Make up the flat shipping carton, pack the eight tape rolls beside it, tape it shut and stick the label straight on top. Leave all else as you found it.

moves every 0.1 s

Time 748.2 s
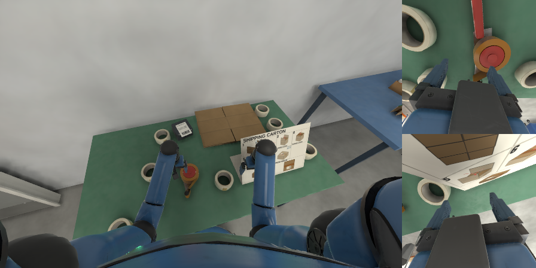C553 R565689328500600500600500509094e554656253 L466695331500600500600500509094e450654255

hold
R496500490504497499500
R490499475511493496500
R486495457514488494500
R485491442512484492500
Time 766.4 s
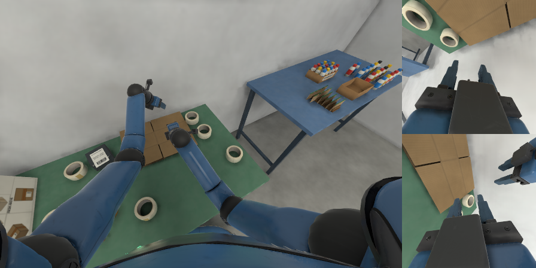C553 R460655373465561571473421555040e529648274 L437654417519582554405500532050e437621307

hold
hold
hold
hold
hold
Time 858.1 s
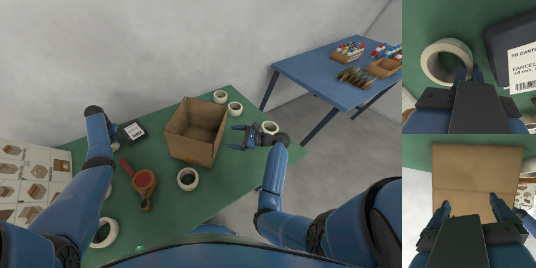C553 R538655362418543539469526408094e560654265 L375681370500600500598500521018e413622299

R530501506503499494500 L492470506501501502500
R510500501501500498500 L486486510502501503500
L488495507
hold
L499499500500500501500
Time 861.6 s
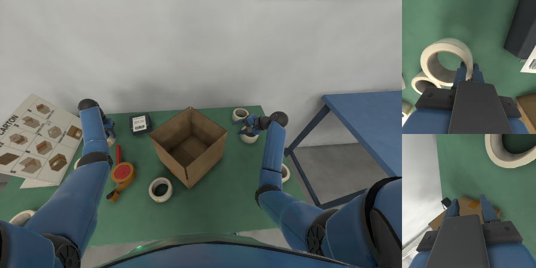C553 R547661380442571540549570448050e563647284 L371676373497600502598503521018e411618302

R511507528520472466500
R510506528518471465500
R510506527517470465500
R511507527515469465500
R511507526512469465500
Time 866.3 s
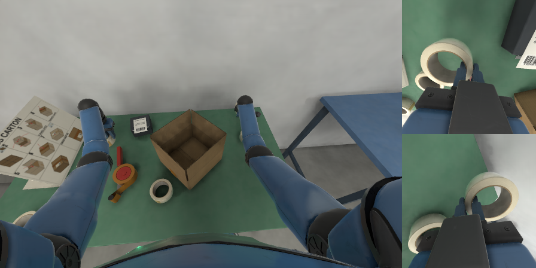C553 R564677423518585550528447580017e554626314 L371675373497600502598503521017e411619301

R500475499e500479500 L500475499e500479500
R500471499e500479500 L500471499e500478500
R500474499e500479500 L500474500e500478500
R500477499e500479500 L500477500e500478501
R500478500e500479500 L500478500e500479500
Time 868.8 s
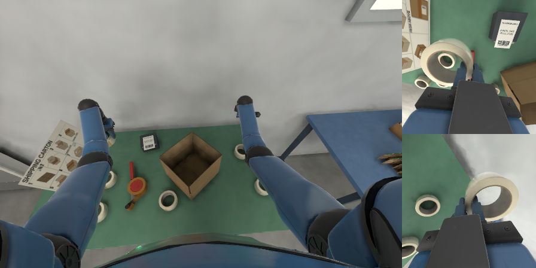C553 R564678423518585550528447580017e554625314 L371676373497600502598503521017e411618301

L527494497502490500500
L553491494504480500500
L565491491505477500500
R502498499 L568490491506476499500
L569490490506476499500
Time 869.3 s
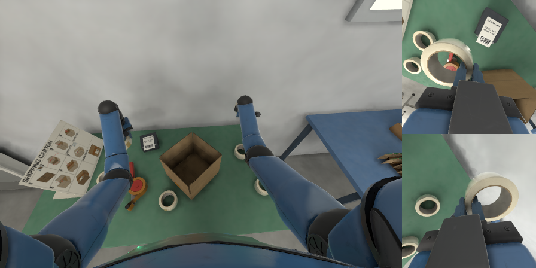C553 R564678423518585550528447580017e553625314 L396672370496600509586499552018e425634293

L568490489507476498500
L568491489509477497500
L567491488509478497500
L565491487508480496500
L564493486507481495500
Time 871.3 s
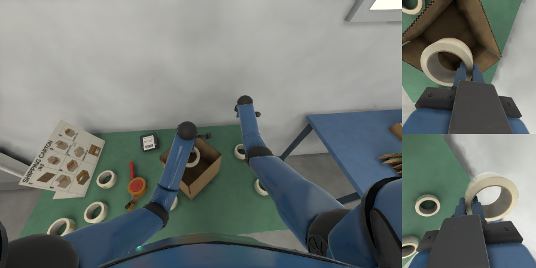C553 R564678423518585550528447580017e553625314 L484667351497596529501471596018e459649269

hold
hold
hold
L500522494494500499500
L501546489489500498500
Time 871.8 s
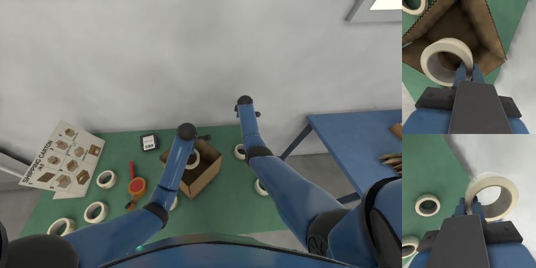C553 R564677423518585550528447580017e554625314 L484671350497597526500474597017e459649269

L501553487487501498500
L500553487488501498500
L500558487490500499500
L500565487491500499500
L500567486492500499500
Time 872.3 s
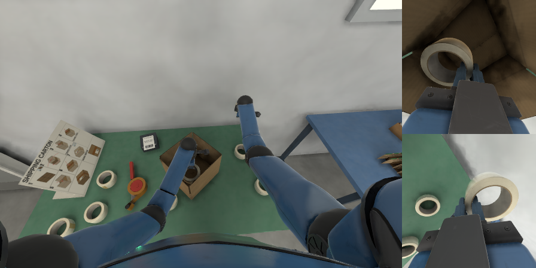C553 R564677423518585550528447580017e554625314 L485708343501600503501497600018e457650266

L499566487493500499500
L500561492496501499500
L500553497
L500535500500500500500
L500519500500500500519
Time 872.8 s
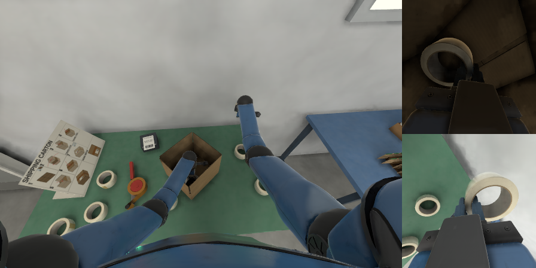C553 R564678423518585550528447580017e554625314 L485736340501600497501502600018e458648270

L500507500
hold
hold
hold
hold
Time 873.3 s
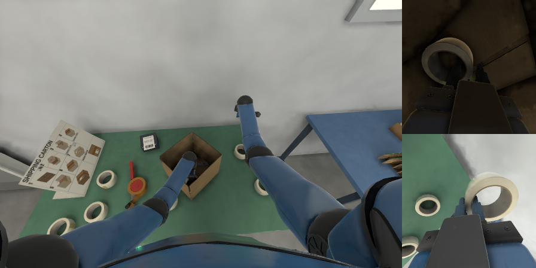C553 R564677423518585550528447580017e554625314 L485737340502600498501502600037e459648272

hold
hold
hold
R478494481500509504500 L500471500
R455489462500517509500 L500441501
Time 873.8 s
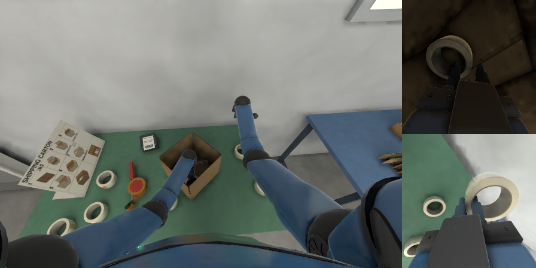C553 R560677420518586549534448579017e551628311 L484732340501600498501502600037e457649269

R445487452500520510500 L499426504503500500500
R444486451499520511500 L499420507506500501500
R445487452499520511500 L500416510507500501500
R447488453500520510500 L498421512508500501500
R447489453500519510500 L481458511516508503500
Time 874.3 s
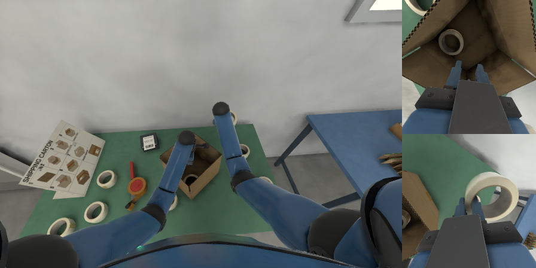C553 R531670394518589542570459558017e540640296 L484689345501600510501490600037e457650267

R446490453500519511500 L461497508525517506500
R445490451500520511500 L458504503530524508500
R444490450500520511500 L467490498532527511500
R447495451499519512500 L474477494531528513500
R450501454498519514500 L478469492528527514500
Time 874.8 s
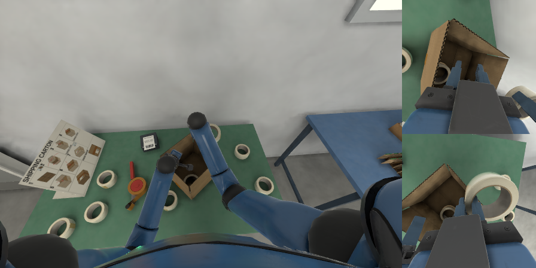C553 R502666368512593536593477527017e532645284 L467683346501581559546447571037e446656237

R453511457496519518500 L478471490519518508500
R455517461496519519500 L476479487509508499500
R471514475497513513500 L472491484499496487500
L468501480491485478500
R498500498 L469508479484476474500
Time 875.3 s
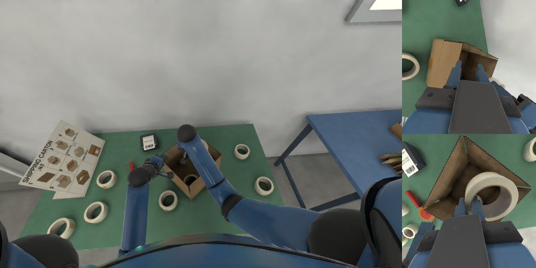C553 R484671352497595530600502502017e530648276 L451675337512572568543434562037e446655221

L473512480479471474500
L479514483476468478500
L484515485474465483500
L487514486474462488500
L490513487475463493500
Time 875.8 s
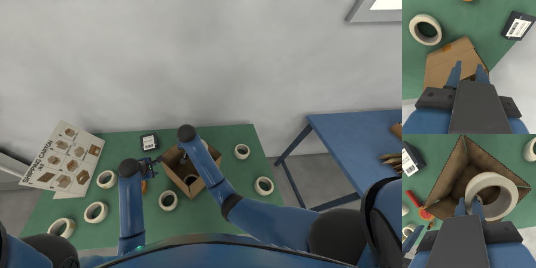C553 R484671351497595530600502502017e530648276 L440682328510591540470464589037e447656230

L495508491483476498500
L499502497494491500500
hold
hold
hold
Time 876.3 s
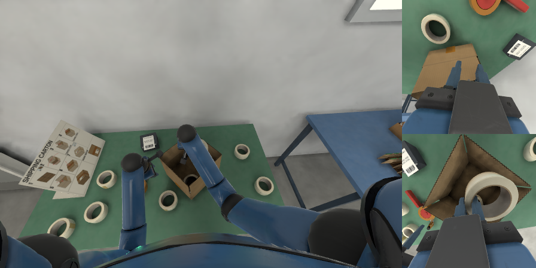C553 R484671351497595530600502502017e530648276 L439684326505596528450478584037e446656235

R500499500
R499499500 L500500500
hold
hold
R500499500
hold
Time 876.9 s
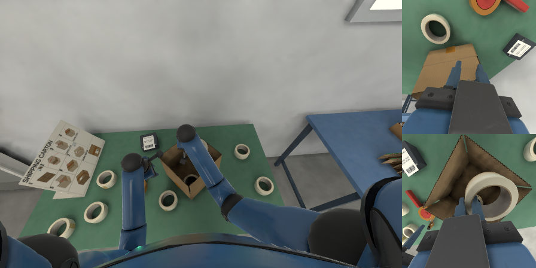C553 R484671352497596530600502502017e530647276 L439684326505596528451478584037e446656235

R501501500499500499500
R505518498495500498500
R511538497491500496500
R514548497489501495500
R514549497489501495500
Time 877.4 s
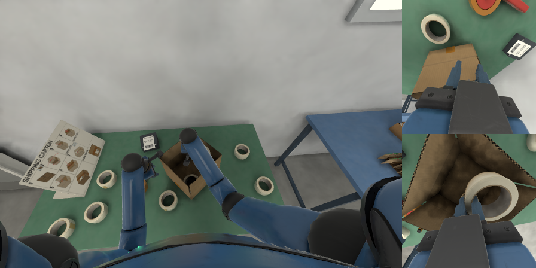C553 R488686351503598518600497502017e531647277 L439684326505596528451478584037e446656235

R513554497490500497500
R512561498492500499500
R512564498493500499500
R511563498493500499500
R507559499
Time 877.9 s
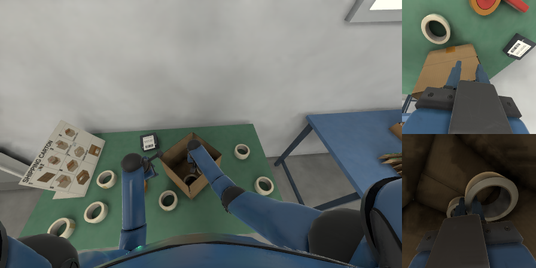C553 R495723350506600500600494503017e531645282 L439684326505596528451478584037e446656235

R502553500499500500500
R500538500
R500521500501500500519
R500508500
hold
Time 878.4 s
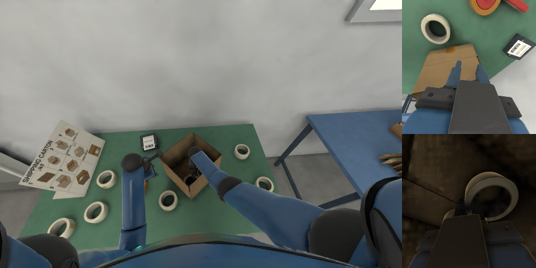C553 R495738350506600500600494503017e527640290 L439684326505596528451478584037e446656235

R500501500
hold
hold
hold
hold
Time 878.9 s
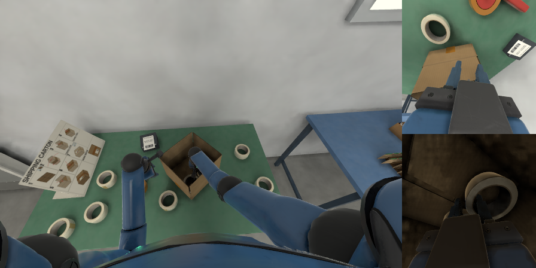C553 R495738350506600500600494503036e527640290 L439684326505596528451478584037e446656235

R500481500 L505507493500513502514
R500462500 L509514487500527505500
R500455499 L510516484500531506500
R497446499502500500500 L513518483500536506500
R492434500505500500500 L515522481500542507500
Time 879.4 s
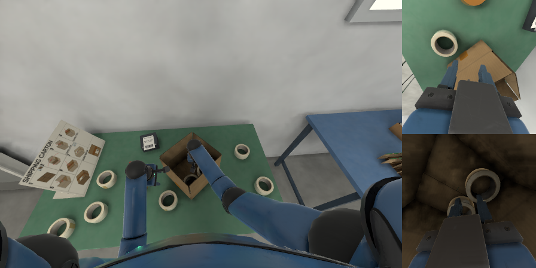C553 R494718350506600502600494503036e531646282 L444691320509597524496476597051e446656229

R489426501507500500500 L516525480500545509500
R488422502507500500500 L518526479501548509500
R492442501505500500500 L518526478501549509500
R496474500 L518526478500549509500
L519526480499550508500
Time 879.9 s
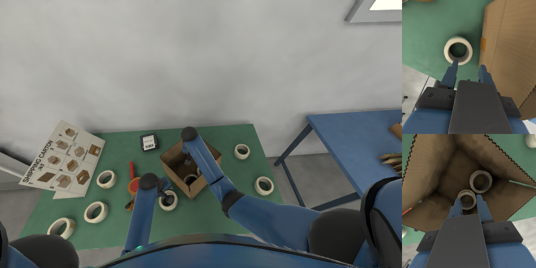C553 R490687350505599512600495502036e531647279 L455707307510598514584484552051e445654219

L518526482498550508500
L515526486496548509500
R500499500 L512527489493546510500
L508519494493534508500
L503507498496515504500
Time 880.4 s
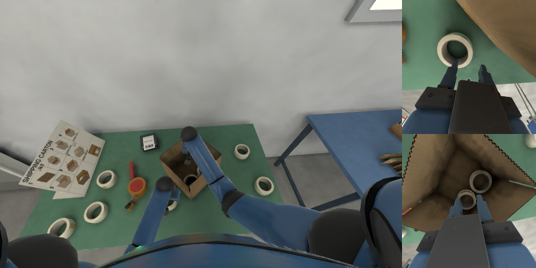C553 R490687350505599512600494502036e530647279 L462720301500600500598500479051e442655223

hold
hold
L500515499
L500530500
L500535501
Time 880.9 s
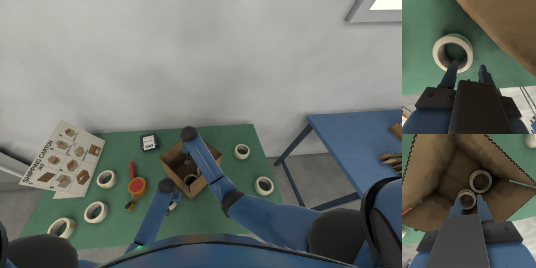C553 R490687350505599512600494502036e530647279 L461729301500600500598500478051e443655225

L501533502
L501525501
L500515500
L500507500
hold
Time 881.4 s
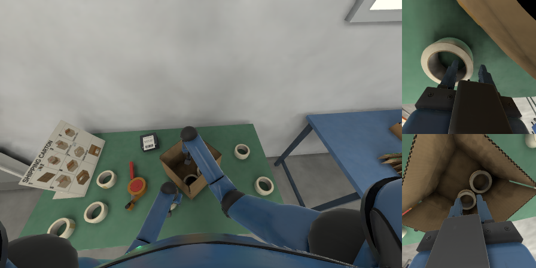C553 R490687350505599512600494502036e530647279 L462739301500600500598500478051e444656228

hold
R500500500 L500499500500500500460
L500500500500500500460
L500500500500500500460
hold
L500499499500500500460
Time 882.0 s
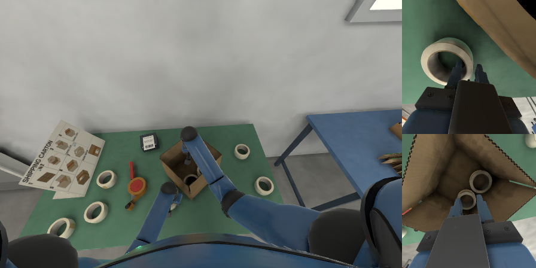C553 R490687350505599512600494502036e530647279 L462739301500600500598500478034e444656228

L500499500500500500467
L500500500
hold
hold
hold
L500500500500500500500
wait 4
L500501501
hold
hold
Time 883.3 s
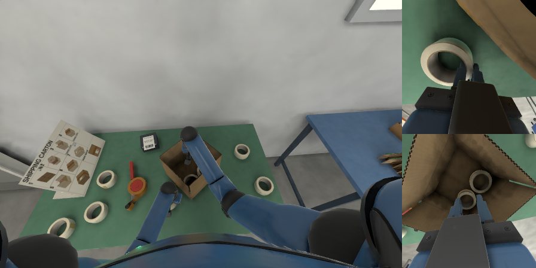C553 R490687350505599512600494502036e530647279 L462739302500600500598500478018e444656228

hold
R514496489508493505500 L500485500
R528492476515486509500 L500468500
R534484470514489509500 L497453501504498501500
R534474472509497508500 L492440503511496503500
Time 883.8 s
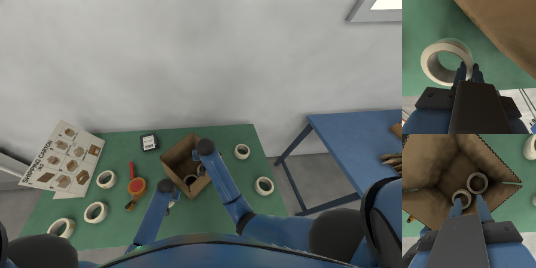C553 R499683342493596527599503515036e543654262 L461726301500600502598500480018e443655223

R532475476502507507500 L489433508514493505500
R530485481494516507500 L490432514513490506500
R533498485490522506500 L494433520511488506500
R539509486489525504500 L499434525510487505500
R541520488493523501500 L506441527510489504500
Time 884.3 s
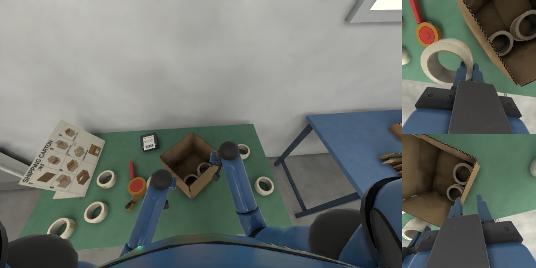C553 R521679331490597521597515480036e551656252 L458686311486596526599513503017e442655222

R539530492498518496500 L511452527509493503500
R528525495500511495500 L517463530507497501500
R512511497501505497500 L523472534506500499500
L530482542503502497500
L537489550500503495500
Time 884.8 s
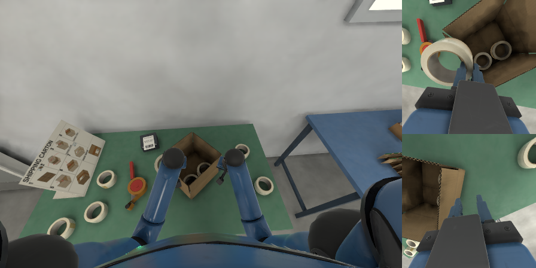C553 R530687330498598522593510466036e554656245 L470670332487593534599511506018e449656245

L543495554498503493500
L546501554495502492500
L535501539496501494500
L515499516
hold
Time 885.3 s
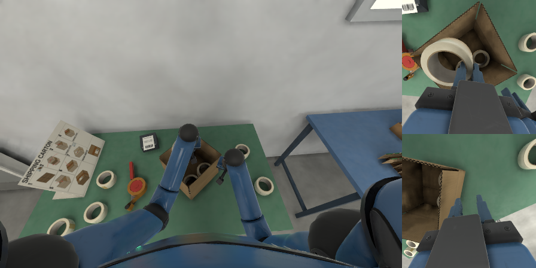C553 R530687329498598522593510466036e553656244 L485670351497596529600502504018e459649267

hold
hold
hold
hold
R501501502 L501501501
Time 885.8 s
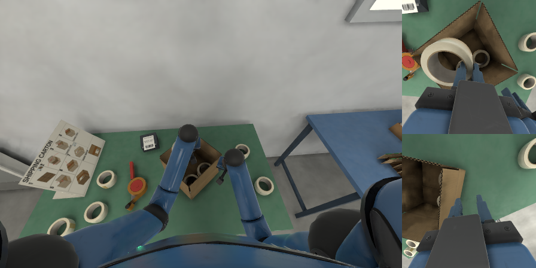C553 R530687330498598522594510466036e554656244 L486670351497595530600502504017e459649267

hold
hold
hold
L494520498495500501500
L489541498489499501500
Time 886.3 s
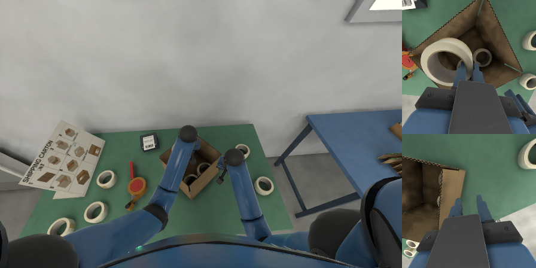C553 R530687330498598522594510466036e553656245 L484677351496597524600503504017e459649268

L488549499488499501500
R500500501 L488549499489499502500
L488555498490499501500
L489561497492500500500
L488563497493500500500
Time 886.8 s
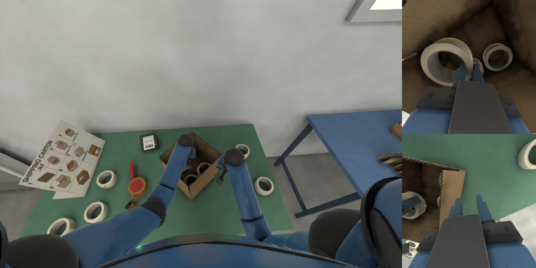C553 R530687330498598522594510466036e553656245 L478705350495600505600504504018e457649270

L489563497493500500500
L494560499
L498553500
L500535500
L500518500501500500519
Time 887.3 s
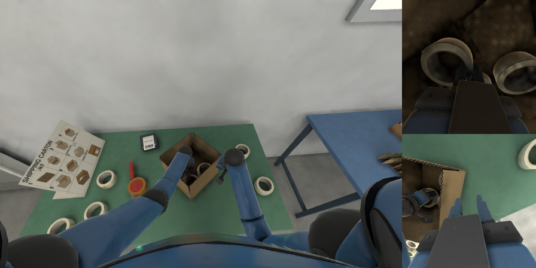C553 R530687330498598522594510466036e553656245 L475736349496600499600504504018e458644279

L501506500
L500501499500500500500
hold
hold
hold
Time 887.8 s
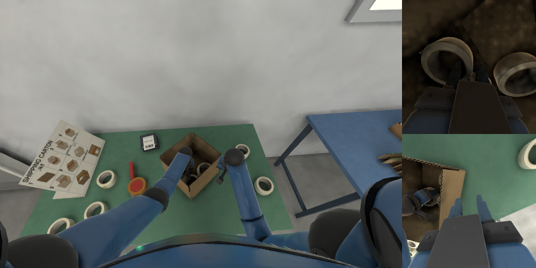C553 R530687330498598522594510466036e553656245 L475737349496600499600504504037e458644280

hold
hold
L500499500
hold
hold
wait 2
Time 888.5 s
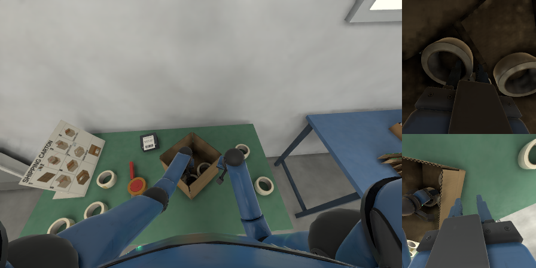C553 R530687330498598522594510466036e553656245 L475737349496600499600504504037e458644280

hold
L500499499
hold
hold
hold
L500476500
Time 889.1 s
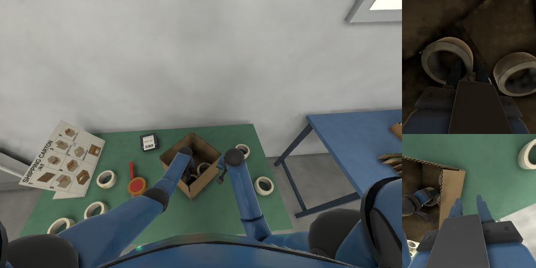C553 R530687330498598522594510466036e553656245 L475737349496600499600504504037e458644280

L500452500
L503439500502500500500
L507431500504500500500
L510424501506500501500
L511421502507500501500
